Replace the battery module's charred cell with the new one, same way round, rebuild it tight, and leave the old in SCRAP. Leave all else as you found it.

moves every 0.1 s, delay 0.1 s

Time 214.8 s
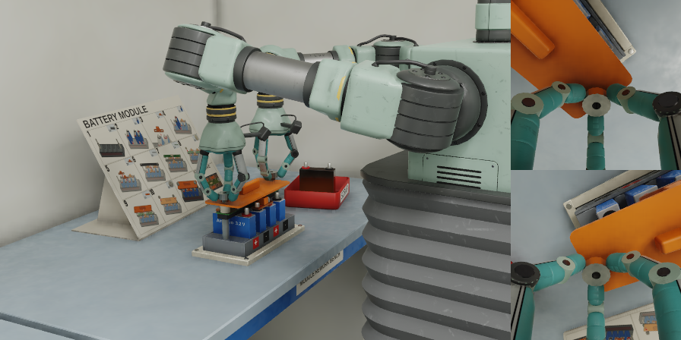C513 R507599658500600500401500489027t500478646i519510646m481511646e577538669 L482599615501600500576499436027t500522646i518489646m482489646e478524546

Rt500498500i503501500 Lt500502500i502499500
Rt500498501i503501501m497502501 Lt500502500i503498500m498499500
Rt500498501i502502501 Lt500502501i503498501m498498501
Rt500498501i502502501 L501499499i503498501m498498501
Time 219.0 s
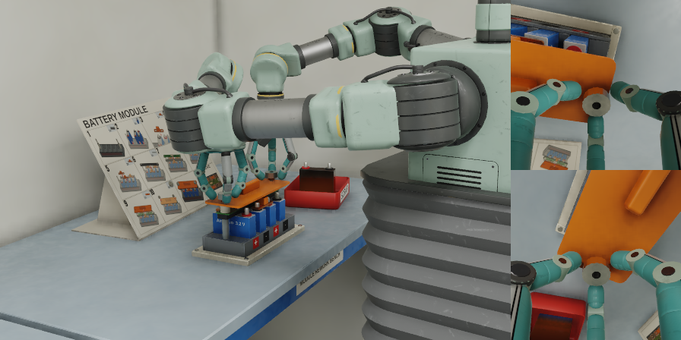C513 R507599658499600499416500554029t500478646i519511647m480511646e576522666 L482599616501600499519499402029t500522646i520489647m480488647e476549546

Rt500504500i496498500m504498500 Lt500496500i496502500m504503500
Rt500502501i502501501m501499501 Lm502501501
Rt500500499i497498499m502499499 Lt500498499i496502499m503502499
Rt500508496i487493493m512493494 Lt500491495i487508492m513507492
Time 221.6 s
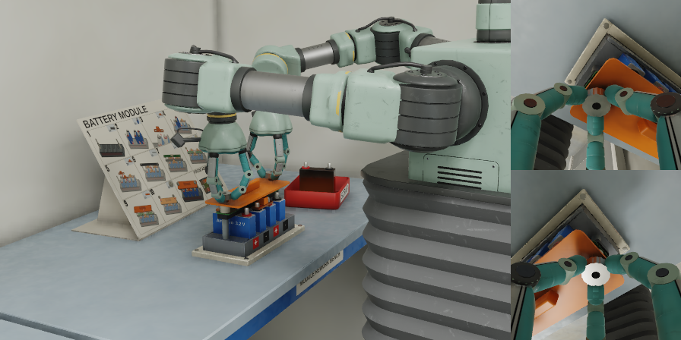C513 R507599658499600499594500465021t500482645i516509645m484509645e577528668 L482599615501600500461501592020t500519645i515491645m484491645e476533545

R501498500500564500500 L501499500500564500500
R501498500500564500500 L501499500500564500500
R501498500500564499500 L501499499501564500500
R501498500500565499500 L501498499501564500500
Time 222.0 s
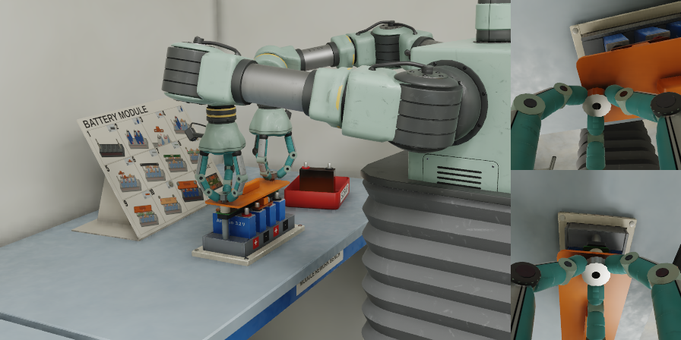C513 R507599658499600500540500409021t500482645i516509645m484509645e577531668 L482599615500600500538500592020t500519645i515491645m484491645e477529546

R502498500500565500500 L501498499501564500500
R502498499500565500500 L502499500500565500500e502499503
R502498499500564500500 L502499500500565500500
R502498499499564500500 L502499499500564500500
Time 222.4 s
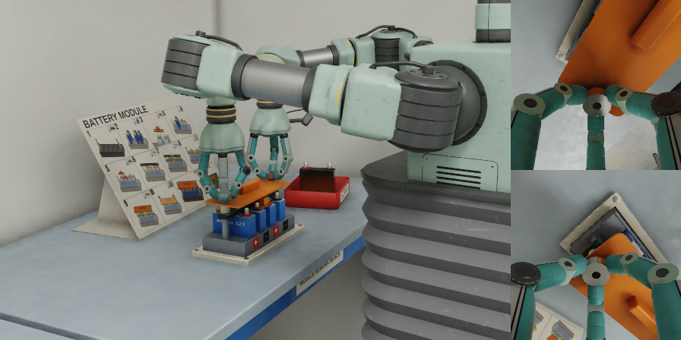C513 R507599658500600500462500408021t500482645i516509645m484509645e577534669 L482599615500600500593500536020t500519645i515491645m484491645e477528546

R502498499500564500500 L502498499500564500500
R502498499500564500500 L502498499500564500500
R502497498500564500500e497515499 L502499499500564500500
R502497498500552500500 L502499499500552500500
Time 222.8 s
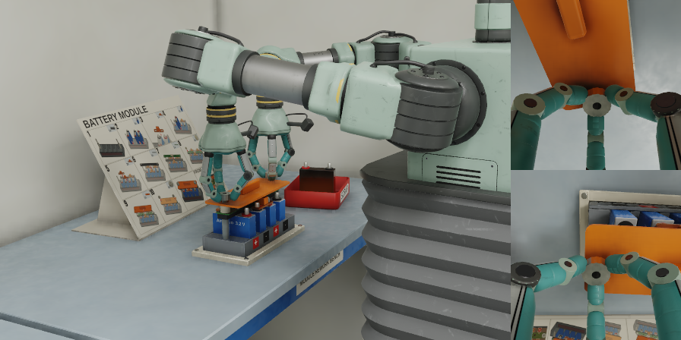C513 R507599658500600500407500463021t500482645i516509645m484509645e577537669 L482599616500600500591500459020t500519645i515491645m484491645e478525546

R502497498500531500500 L502499498500531500500
L501498498500512500500
hold
hold
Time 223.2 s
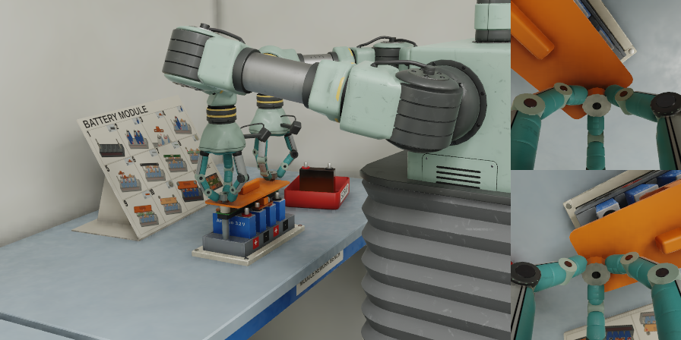C513 R507599658500600500401500489021t500482645i516509645m484509645e577539669 L482599616501600500576499435020t500519645i515491645m484491645e478524546

hold
hold
hold
Ri480488487m520490487
L502498497i483515488m519512488
hold
hold
hold
L501498498
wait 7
Rt500510496i485492492m514493493 Lt500489495i487510492m513509492
Rt500503499i495497498m504498498 Lt500497499i496503498m504503498
Rt500499500i501500500m499500500 Lt500501500i501500500m499500500
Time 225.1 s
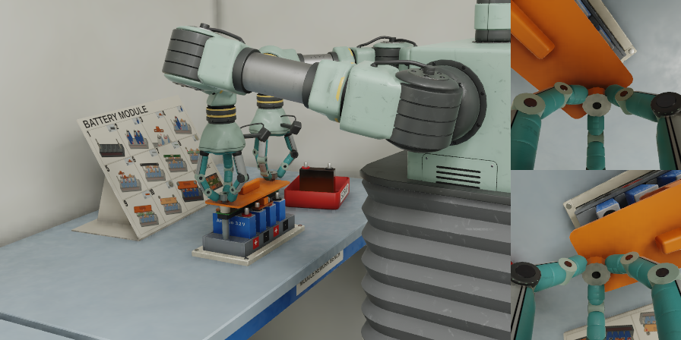C513 R507599658500600500401500489022t500481645i517510645m484510645e577539669 L482599616500600500577499436021t500519645i516491645m484491645e478524546

R501498498t500498500i502501500m499501500 Lt500502500i502499500m498499500
Rt500497500i503501500m498501500 Lt500503500i502499500m498499500
Rt500497500 Lt500503500i502499500m498499500
Rt500498500m499501499
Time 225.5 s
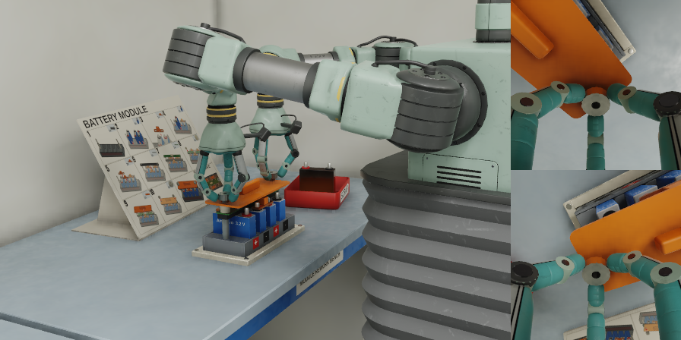C513 R507599658500600500401500489028t500478645i519511646m481511646e577539669 L482599615500600500577499436028t500523646i518489645m481489645e478524546

hold
Lt500501500i502499500m499499500
Rt500499500i502501500m498501501 Lt500502501i503499501m498499501
R501499499500495500500t500497501i503502501m497501502 L501499499500495500500t500502501i503498501m497499501
R501498499500476500500t500497501 L501499499500476500500t500502501i503499501m497499501
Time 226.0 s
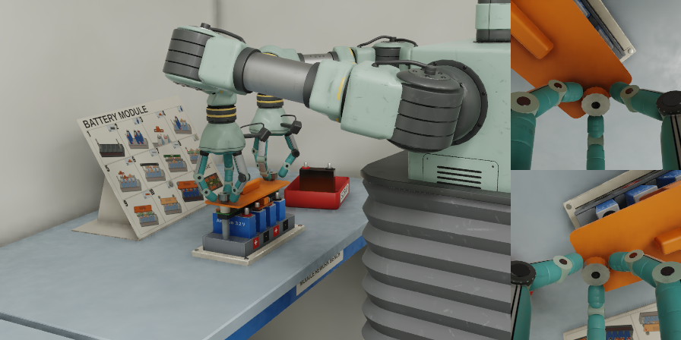C513 R507599658500600500401500488032t500476645i521512646m479512646e577539669 L482599615500600500577499437033t500525646i521488646m479488646e478524546

R501498499500455500500m498501501 L501499498500455500500
R501498499500441501500m498501500 L501498498500441500500t500501500i501499500
R501499499500437500500t500499500 L501498498500436500500m499499500
R501498499500436501500 L501499498500436500500
